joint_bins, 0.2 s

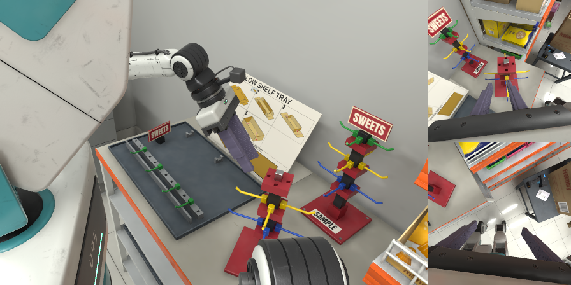R joints 102 40 -78 123 -71 101 -84, 334 -133 276, 0 0 -100, -17 -98 0, 128. L joints 103 86 -80 128 95 -74 17, 435 296 302, 50 -26 -82, -46 -89 0, 40. Torso joints 387. Base. Camera 239 -263 763, 16 80 -58, 99 -17 4

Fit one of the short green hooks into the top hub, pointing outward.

128 128 128 128 128 128 128 255 121 165 127 139 125 130 119 59 128 128 128 128
